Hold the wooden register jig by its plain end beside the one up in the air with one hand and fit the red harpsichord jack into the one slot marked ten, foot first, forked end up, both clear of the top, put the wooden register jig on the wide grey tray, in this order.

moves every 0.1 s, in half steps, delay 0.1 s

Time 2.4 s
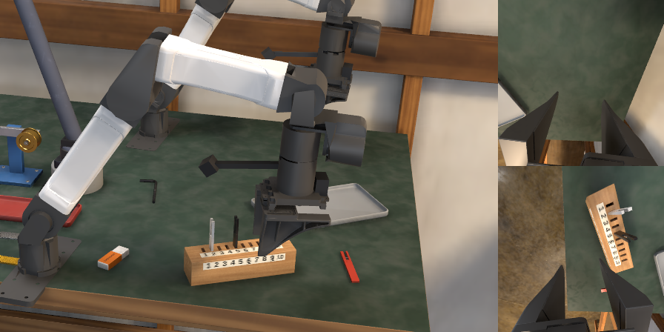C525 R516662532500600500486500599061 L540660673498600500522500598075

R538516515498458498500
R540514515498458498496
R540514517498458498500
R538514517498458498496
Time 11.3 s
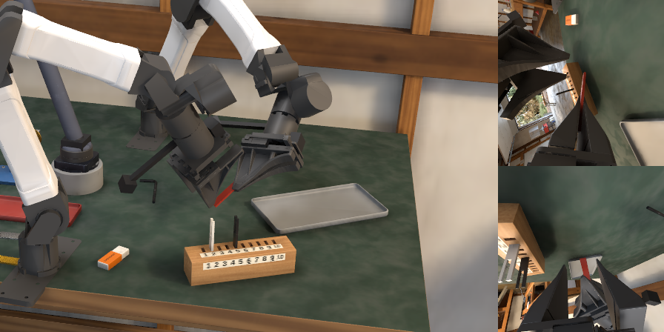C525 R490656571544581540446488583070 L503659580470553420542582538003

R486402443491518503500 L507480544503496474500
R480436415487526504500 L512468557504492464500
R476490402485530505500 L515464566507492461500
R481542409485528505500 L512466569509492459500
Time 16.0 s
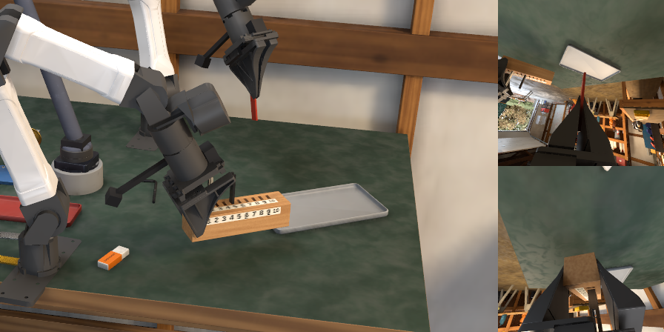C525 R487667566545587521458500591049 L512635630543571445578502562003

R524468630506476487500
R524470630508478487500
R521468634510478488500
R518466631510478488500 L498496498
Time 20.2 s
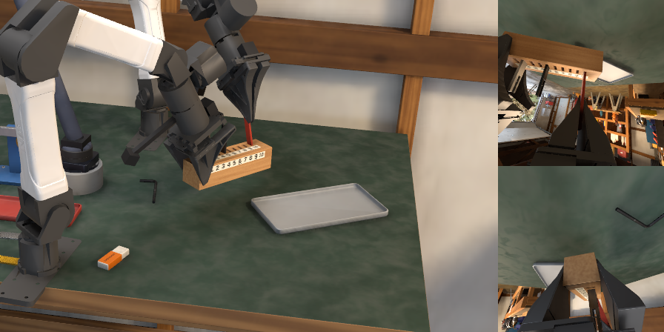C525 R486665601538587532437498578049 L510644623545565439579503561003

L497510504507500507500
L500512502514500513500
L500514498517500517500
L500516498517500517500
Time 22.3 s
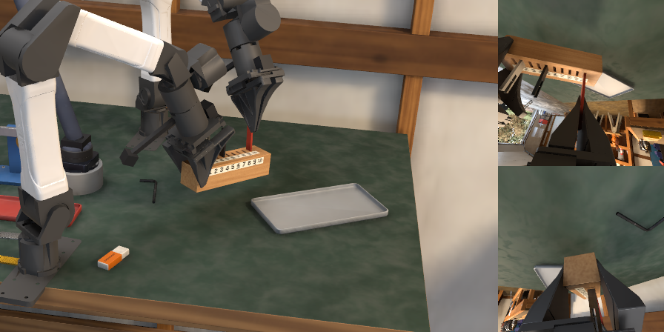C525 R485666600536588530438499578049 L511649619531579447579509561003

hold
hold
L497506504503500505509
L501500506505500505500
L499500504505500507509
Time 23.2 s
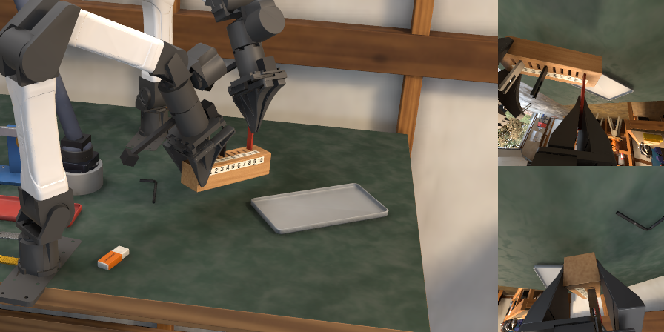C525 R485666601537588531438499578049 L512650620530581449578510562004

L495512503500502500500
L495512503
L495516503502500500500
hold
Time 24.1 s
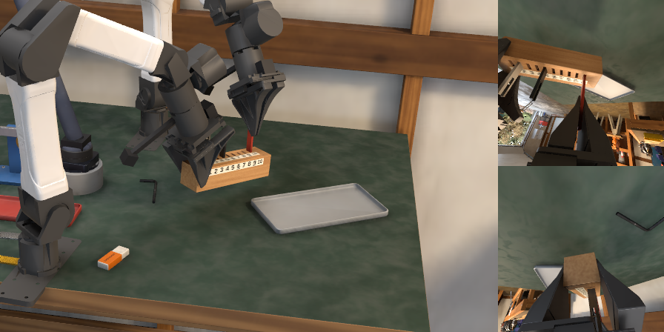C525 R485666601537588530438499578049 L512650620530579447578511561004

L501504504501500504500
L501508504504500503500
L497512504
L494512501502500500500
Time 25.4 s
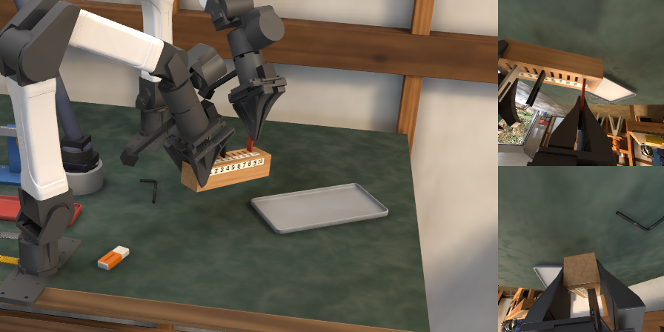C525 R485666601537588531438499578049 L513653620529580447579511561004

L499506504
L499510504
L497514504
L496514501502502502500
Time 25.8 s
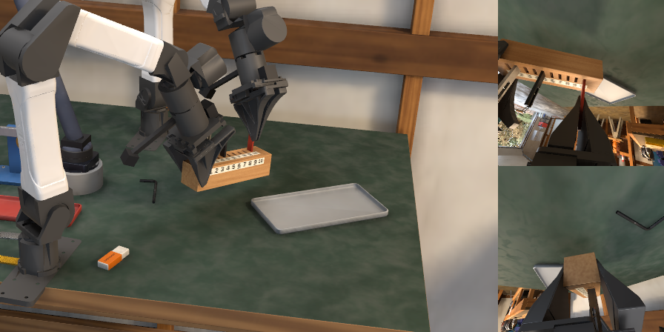C525 R485666601537588531438499578049 L512654619528580448578512561004

L494512501500502500500
L492512499
L494512499500500502500
hold
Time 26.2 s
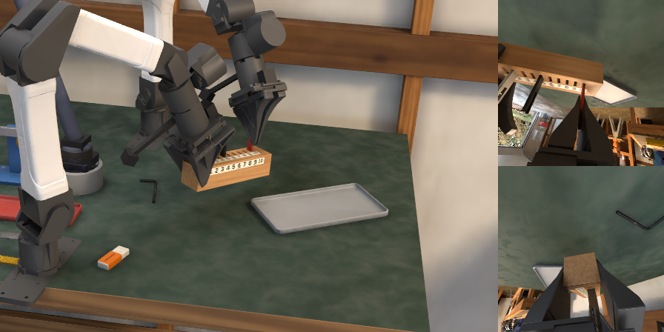C525 R485666601537588531438499578049 L512655619528580447579512561004

hold
L496504499504500503500
L500504502506498501500
L500504500506498501500
L498504500
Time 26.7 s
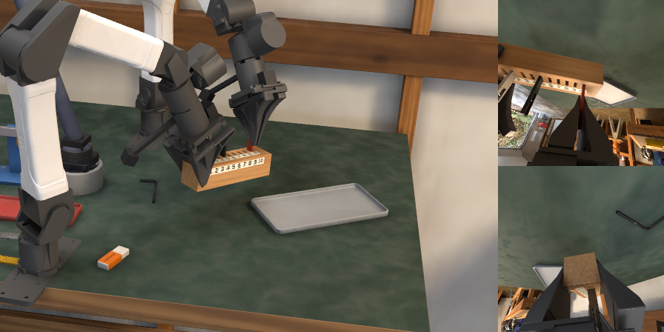C525 R485666601537588531438499578049 L512656619529581449578511561004

L498506500500500500500
L498508502498500498500
L498512502498500498500
L498510502496500497500
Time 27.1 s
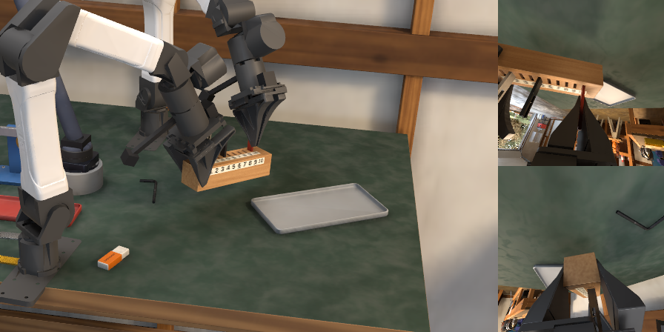C525 R485666601537588531438499578049 L512657619530581449578510561004

L498508498498500500500
L499508496500502502500
L501508496
hold
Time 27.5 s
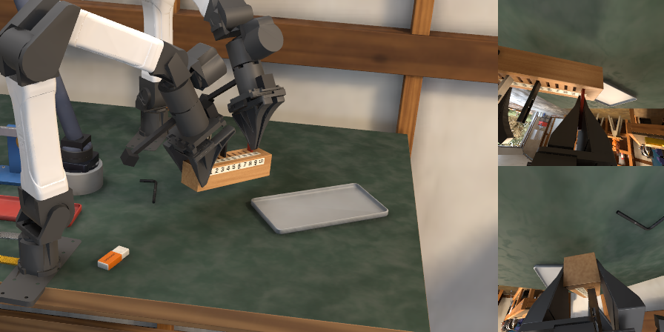C525 R485666601537588530438499578049 L512658619529580448579511560004

hold
hold
L498506498500500502520
hold
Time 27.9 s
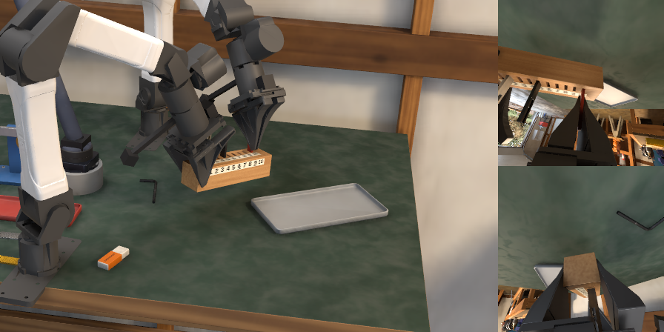C525 R485666600537588530438499578049 L512658619529580448579511561015

hold
hold
L495494503
L490470512
L484440524
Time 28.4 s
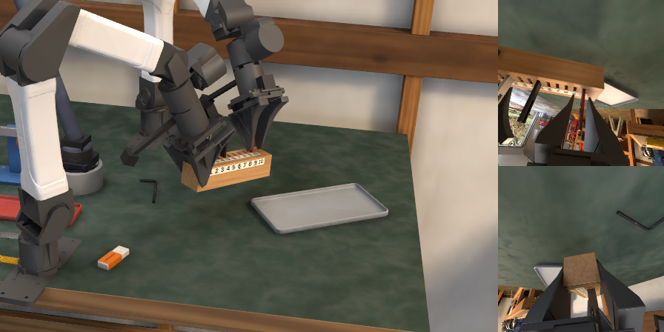C525 R485666601537588530438499578049 L511656620529581448579511561024

L480412533498500498500
R542468528515502484500 L479406549
R566472528515508482500 L478418569
R593476526515512482500 L479438573500500498500
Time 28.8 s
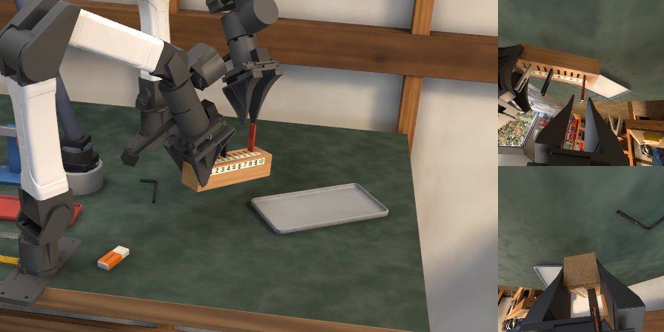C525 R488666601539587531439499579049 L508640629530580448579511561024

R614478522515518482500 L481454560
R629478518515522482500 L487468538
R633476517516522480500 L493482519
R637474516514522480500 L497492506
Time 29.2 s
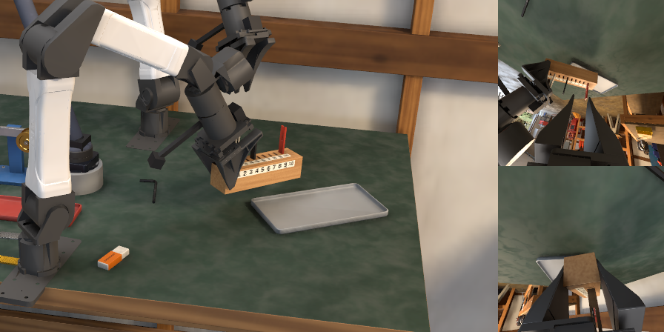C525 R504667602544585529448498586049 L505634637530580448579510561024

R640474512513522482500
R630474513513520482500
R608474511511518482500
R577472511
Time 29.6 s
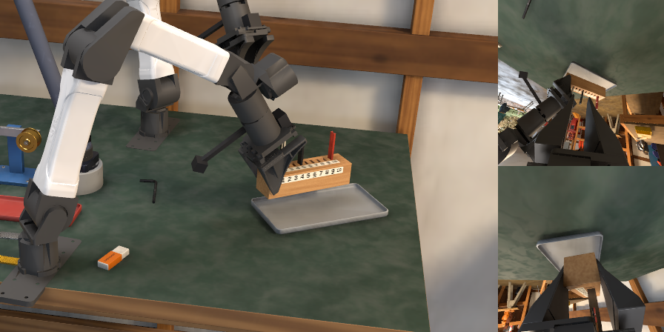C525 R525669602550583525460496592049 L505634638530580448579510561024

R553470513509506483500
hold
R530464513
hold
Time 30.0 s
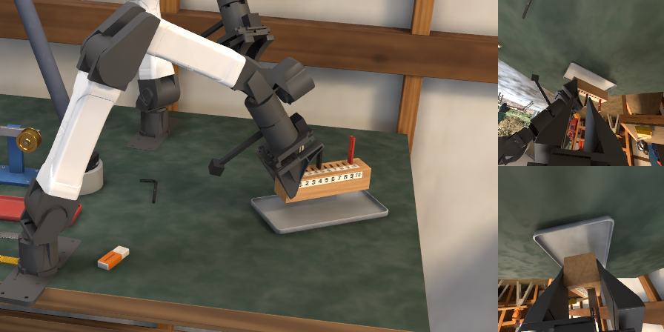C525 R529670602551582524463496593049 L505634638530580448579510561024

R530470513
R528482513507500485500
R528492515506502487500
R530498511
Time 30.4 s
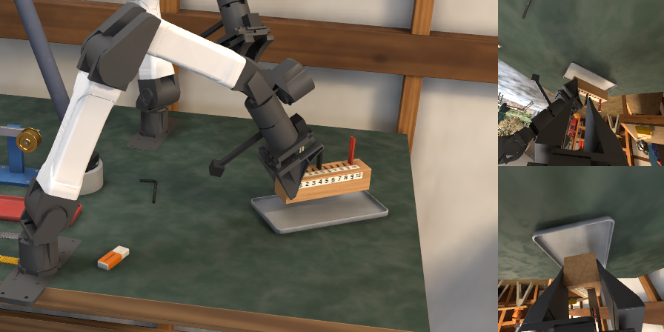C525 R529671602551583524463496593049 L505634638530580448579510561024

R530500511
R528498515507500485500
R525494510504502487500
R521490508504502489500
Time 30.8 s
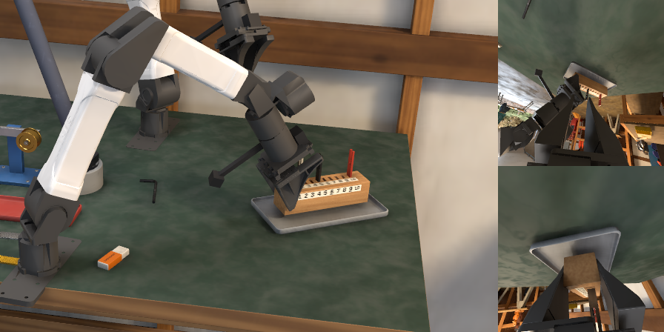C525 R528678602550584522464497593049 L505634638530580448579510561024

R515490505503502492500
R508496503503500494500
R503500505501500496500
R501500504500500498500
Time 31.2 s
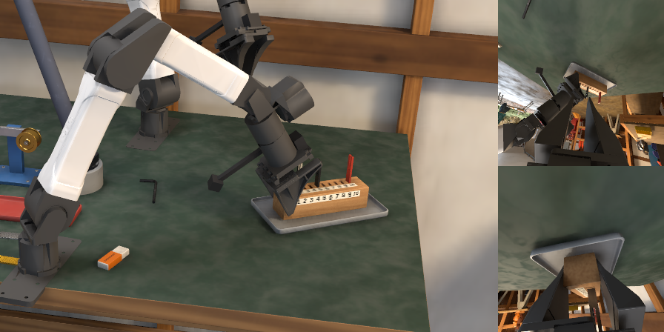C525 R528679602550584522464497593049 L505634638530580448579510561024

hold
hold
R502498502500500498522
hold
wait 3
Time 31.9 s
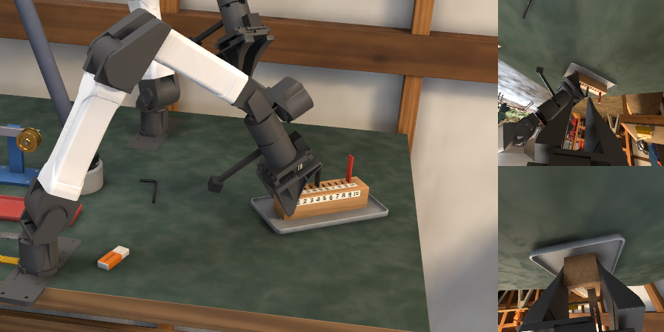C525 R528679602550584522464497593062 L505634638530580448579510561024

hold
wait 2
R496486499
R485464495500500500500
R468438486
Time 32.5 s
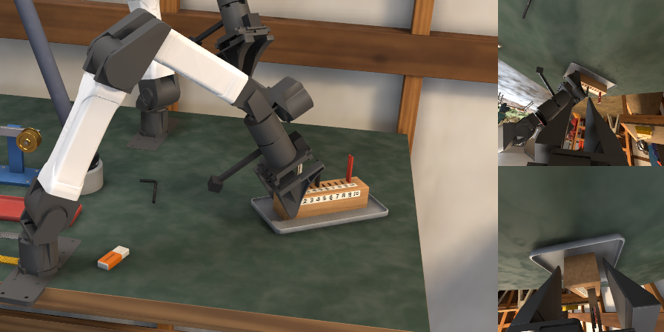C525 R527677601550584522464497593071 L505634638530580448579510561024

R450418475
R444418472
R451438477
R466466486
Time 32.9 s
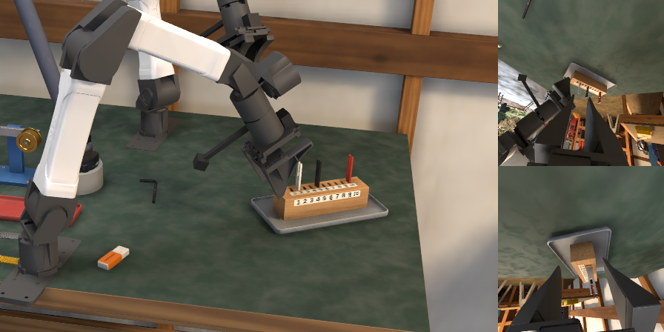C525 R519663597551583522464497593071 L505634638530580448579510561024

hold
hold
hold
hold
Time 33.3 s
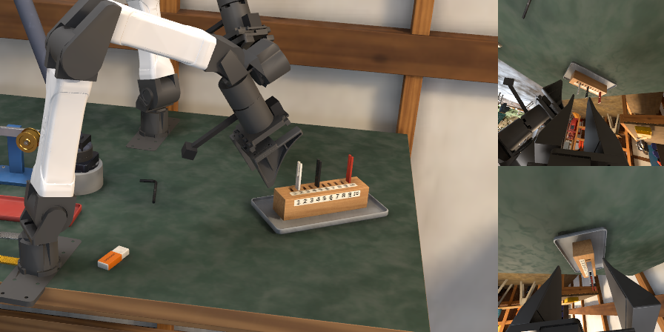C525 R516660596550584522464497593071 L505634638530580448579510561024

hold
hold
hold
hold
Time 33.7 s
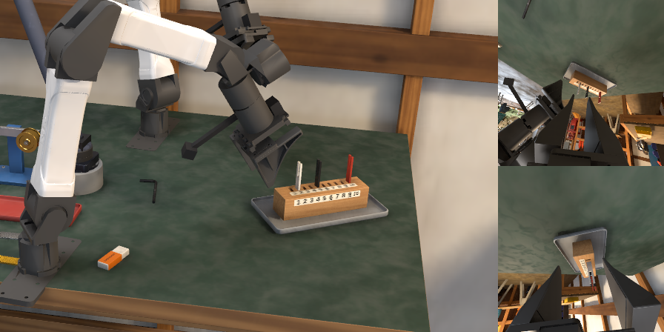C525 R516660596550584522464497593071 L505634638530580448579510561024

hold
hold
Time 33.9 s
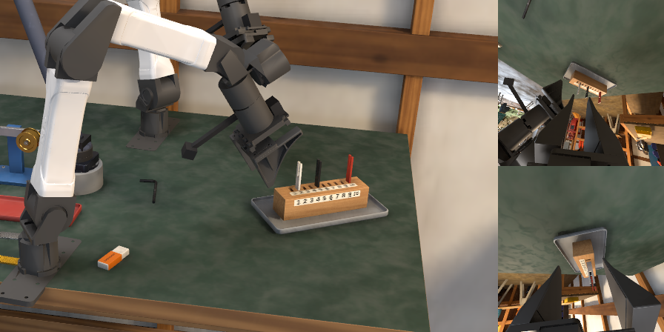C525 R516660596550584522464497593071 L505634638530580448579510561024

hold
hold
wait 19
L500496500
done
